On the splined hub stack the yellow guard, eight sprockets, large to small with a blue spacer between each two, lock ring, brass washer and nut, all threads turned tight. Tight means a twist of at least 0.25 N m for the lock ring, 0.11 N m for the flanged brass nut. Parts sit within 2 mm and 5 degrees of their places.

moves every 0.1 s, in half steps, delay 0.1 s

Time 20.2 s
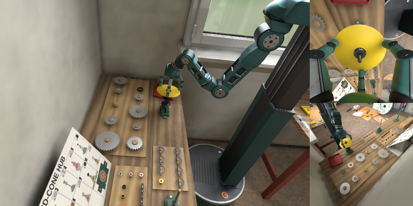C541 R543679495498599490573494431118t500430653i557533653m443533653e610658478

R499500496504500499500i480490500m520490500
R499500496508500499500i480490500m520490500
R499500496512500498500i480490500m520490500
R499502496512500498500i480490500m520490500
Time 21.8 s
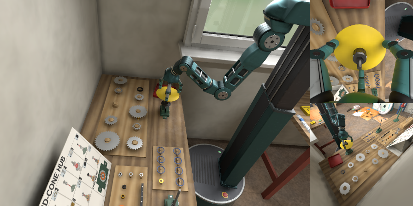C541 R543685494500600500572500431118t500430653i557533653m443533653e613659475

R500510500i480490500m520491500
R500512500i480490500m520491500
R500512500i480490500m520491500
R500512500i480490500m520491500
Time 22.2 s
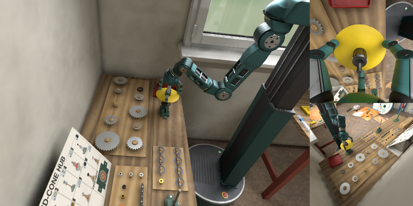C541 R543687494500600500572500431118t500430653i557533653m443533653e614659475

Ri480490500m520491500
Ri480490500m520491500
Ri480490500m520491500
Ri480490500m520491500
Rt500510501i486493500m514493500
Rt500503500i496498500m504498500
Rt500499500i501500500m499500500
Rt500498500i501501500m499501500
Rt500497500i502501500m498501500
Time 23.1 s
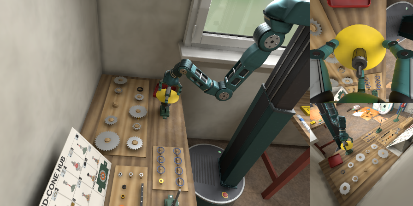C541 R543688494500600500572500431120t500429653i558533653m442533653e614659475

Rt500497500i503502500m497502500
Rt500493499i506504500m494504500
Rt500488499i511506500m489506500
Rt500486498i512507499
Rt500492499i509505499m491505499
Rt500499500
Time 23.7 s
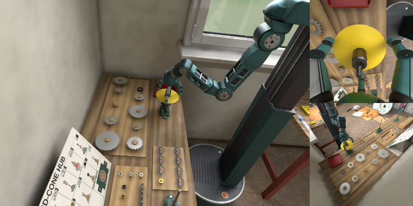C541 R543689494500600500572500431148t500414652i570540653m431540653e614659475

hold
hold
R500486500t500508500i495497500m505497500
R500470500t500507500m505497500
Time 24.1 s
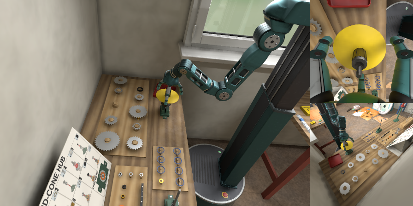C541 R543688494500600500572500431148t500417652i572541652m429541652e614659475

R500450500
R500438500t500502501i497498501m503498501
R500428500500498500500t500507502i490494503m510494503
R500430500500496500500t500499501i498499501m502499501
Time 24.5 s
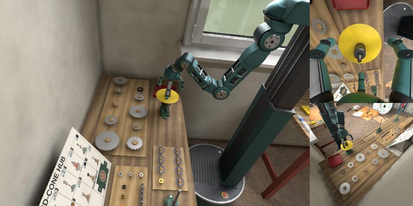C541 R543677494500600500572500431138t500423653i567539653m433538653e610658475

R501440502500494500500t500504501i492495501m508495501
R501456502500492500500t500497499i505503498m495503498
R500474500499494498500
R500488500499496498500
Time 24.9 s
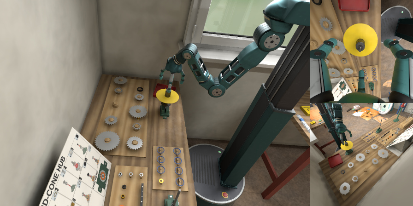C541 R543666494500600500576500435133t500424653i564537653m436537653e602655477

R500496500
hold
hold
B503500501
B513500504
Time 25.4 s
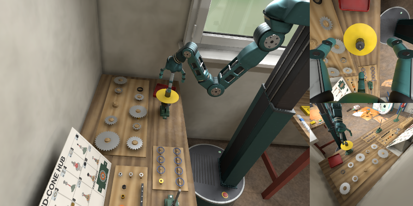C541 R543665494500600500576500435138t500423653i567539652m433538653e602655477

B527500511
B541501521
R487506501 B552502529
B559503530
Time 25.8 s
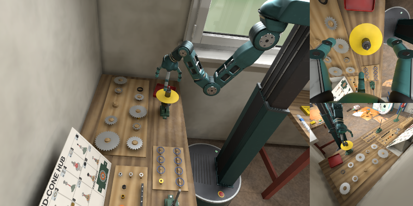C541 R531665494500600500577500436138t500423653i567539652m433538653e587655478

B564503530
B565503529
B562503526
B554503523
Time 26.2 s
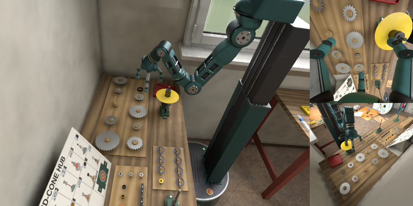C541 R503666488500600500582500442138t500423653i567539652m433538653e560655476

B545503518
B533502512
B519502505
hold
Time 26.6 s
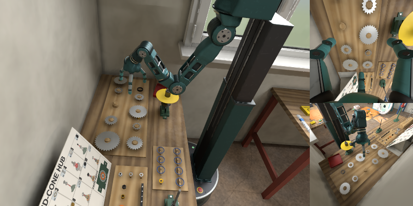C541 R485666483501600500584499446138t500423653i567539652m433538652e547655474

hold
R507496502
hold
hold
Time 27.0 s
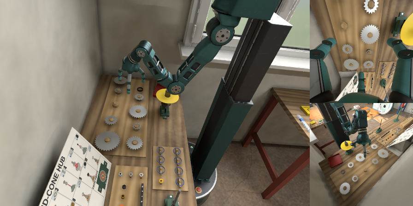C541 R485665483500600500584500446138t500423653i567539652m433538652e546655474

hold
hold
hold
R497500486500494500500 B500500500
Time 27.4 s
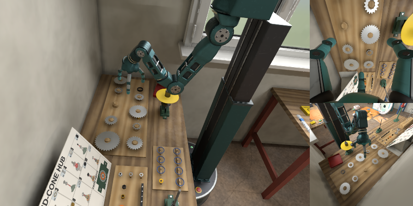C541 R484666483500600500584500446138t500423653i567539652m433538652e546655474

R488500470500488500500
R478502448501480502500
R471502430501474502500
R465502410500468500500
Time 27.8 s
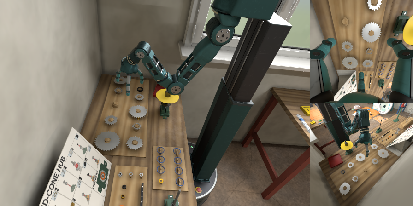C541 R482666476500600500589500455138t500423653i567539652m433538652e544654471

R461502399500464500500
R459502394500462500500
R458502392498462501500
R456502392498466501500
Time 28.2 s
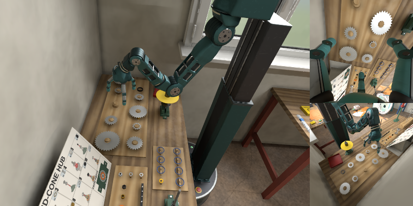C541 R474666455500600501598500480138t500423653i567539652m433538652e539650463

R456504392498468501500
R458506392498468501500
R460516397498470501500
R467548420499478503500
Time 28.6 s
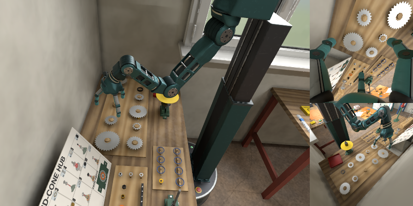C541 R466667436501600500600499500138t500423653i567539652m433538652e534646456

R479584450499486503500
R491608478
R499612496498498501500
R501606504
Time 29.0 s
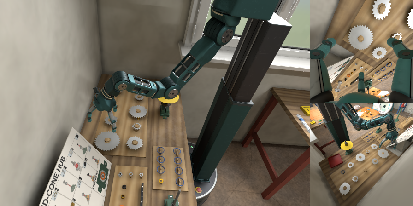C541 R461684423500600501599499512138t500423653i567539652m433538652e536646453

R501594504
R499572503
R499552503
R499530503
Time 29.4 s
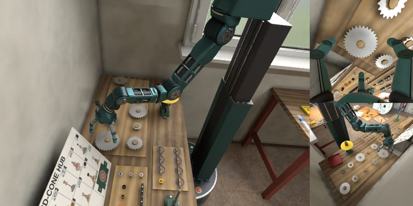C541 R461702423500600500599500512138t500423653i567539652m433538652e538648454

R501516502
hold
hold
hold
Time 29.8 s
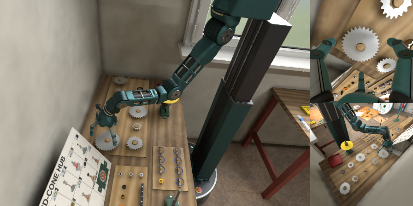C541 R461705424500600500599500512138t500423653i567539652m433538652e538648454

R500500500
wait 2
R500510500500498500500
R497522499500496500500
R497536497500496500500
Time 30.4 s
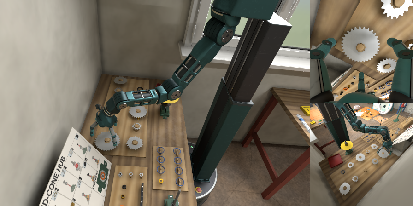C541 R461707424500600500599500513138t500423653i567539652m433538652e538648454

R497544497500496500500
R499542498
R500532500498498501500
R500518500
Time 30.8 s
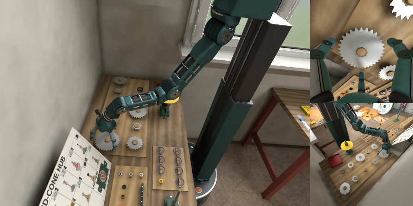C541 R460715423500600500599500516138t500423653i567539652m433538652e537647453

R501510502
hold
hold
hold
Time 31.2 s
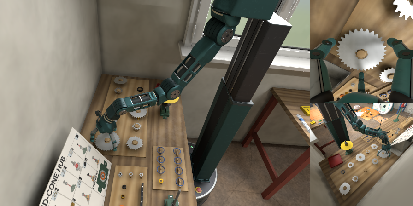C541 R461716423500600499599500516138t500423653i567539652m433538652e537647454

Rt500504500i497498500m502499500
Rt500510500i493496500m507496500
Rt500513500i489494500m510494500
Ri490494500m510494500
R500500500t500496500i501500500m510494500
Ri498499500m501499500
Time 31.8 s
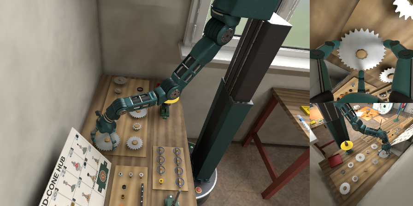C541 R460716423500600499599500516115t500435653i557533652m443533652e537647454

Rt500501501i490494501m508495501
Rt500512501i481489500m515491500
Rt500518500i477487499m521488499
Rt500514500
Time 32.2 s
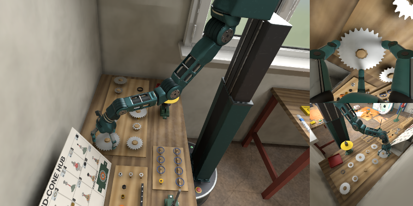C541 R461716423500600500599500516110t500435653i554531653m447531653e537647454

Rt500515499i478487498m521488498
Rt500515500
R500500500
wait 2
R500490500
R500478500
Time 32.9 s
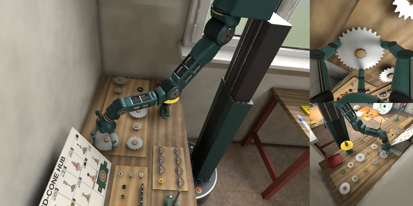C541 R461716423500600500599500516110t500435653i554531653m447531653e537647454

R497458499
R500440500
R500414500
R500404500
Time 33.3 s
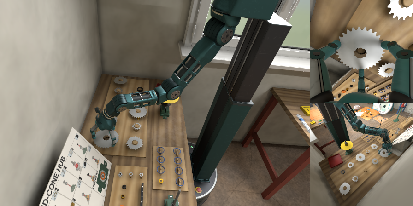C541 R461707423500600499599500516110t500435653i554531653m447531653e538648454

R500416500
R501448502
R501502502
R498548501
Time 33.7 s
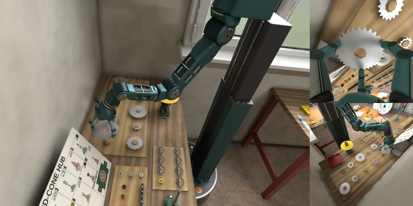C541 R461693423500600499599501516110t500435653i554531653m447531653e537648454

R500562500
R500546500
R500526500
R500512500
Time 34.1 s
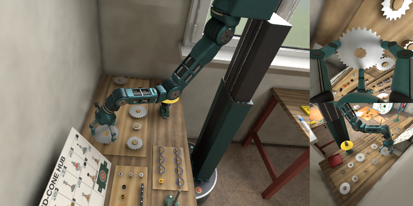C541 R461703423500600500599500516110t500435653i554531653m447531653e538648454

R500504500
hold
hold
B497500497
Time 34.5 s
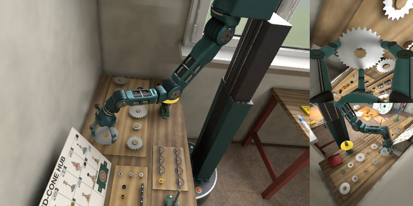C541 R461705423500600499599500516110t500435653i554531653m447531653e538648454

B486500488
B471501476
R505494502 B457501464
B447502456
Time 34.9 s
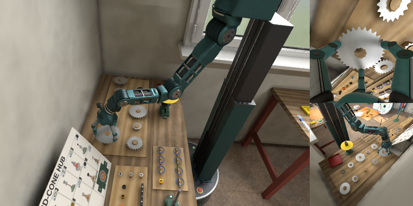C541 R465705430501600500599499511110t500435653i554531653m447531653e547648458

B440502451
R503496501 B437503448
R500500500 B440503449
B446502454
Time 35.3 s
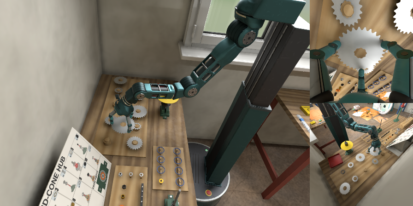C541 R486704448500600499600500497110t500435653i554531653m447531653e570648464

B457501465
B470501475
R495502498 B485500486
R493504498
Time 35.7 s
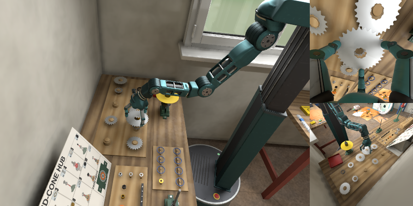C541 R501704458499600500599501487110t500435653i554531653m447531653e583648466

hold
hold
hold
hold
